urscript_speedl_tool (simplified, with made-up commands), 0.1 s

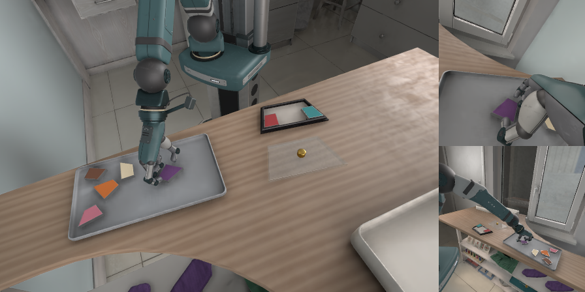R -177 508 329, 18 98 -9, -43 -1 -90, 33, tips 15 14 109, 15 80 109, 6 43 74. Base. Camera 530, -7 78 62, 100 9 0

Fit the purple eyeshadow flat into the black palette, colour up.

speedl(in_tool([0.006, 0.002, 0.012, 0.05, -0.25, -0.44]), a=5)
rq_move(168)
set_thumb([0.000, 0.000, 0.000])
set_index([0.000, 0.000, 0.000])
set_middle([0.000, 0.000, 0.000])
set_base([0.000, 0.000, 0.00])
